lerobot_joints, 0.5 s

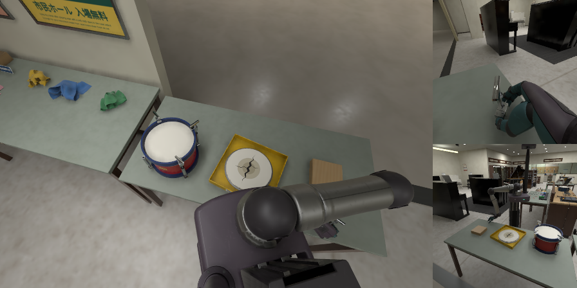R joints 92 98 4 96 28 -65 58, 11 -428 27, 20 -58 -79, -95 -30 -2, 30, tips 15 23 124, 23 69 125, 6 69 125, -9 41 58, -21 41 53. Torso joints 875. Base. Head -13 60. Camera 5 135 1024, 49 -12 -86, -23 -97 0
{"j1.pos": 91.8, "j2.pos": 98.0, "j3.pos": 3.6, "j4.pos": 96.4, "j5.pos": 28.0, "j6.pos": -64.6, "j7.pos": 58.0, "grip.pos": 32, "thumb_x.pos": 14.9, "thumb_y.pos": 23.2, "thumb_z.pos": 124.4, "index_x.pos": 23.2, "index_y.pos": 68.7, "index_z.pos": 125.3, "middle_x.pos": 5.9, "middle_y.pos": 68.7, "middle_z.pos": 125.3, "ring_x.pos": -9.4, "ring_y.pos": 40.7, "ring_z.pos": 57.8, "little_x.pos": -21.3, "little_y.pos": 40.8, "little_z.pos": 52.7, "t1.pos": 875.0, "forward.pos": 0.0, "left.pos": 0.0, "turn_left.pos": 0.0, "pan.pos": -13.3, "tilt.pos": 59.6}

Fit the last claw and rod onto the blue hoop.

{"j1.pos": 92.4, "j2.pos": 91.4, "j3.pos": 4.1, "j4.pos": 103.6, "j5.pos": 28.1, "j6.pos": -65.4, "j7.pos": 57.8, "grip.pos": 17, "thumb_x.pos": 16.1, "thumb_y.pos": 40.3, "thumb_z.pos": 120.3, "index_x.pos": 22.5, "index_y.pos": 61.1, "index_z.pos": 123.5, "middle_x.pos": 5.6, "middle_y.pos": 60.0, "middle_z.pos": 122.4, "ring_x.pos": -10.2, "ring_y.pos": 42.7, "ring_z.pos": 55.9, "little_x.pos": -21.3, "little_y.pos": 41.8, "little_z.pos": 51.2, "t1.pos": 874.4, "forward.pos": 0.0, "left.pos": 0.0, "turn_left.pos": 0.0, "pan.pos": -13.3, "tilt.pos": 59.6}
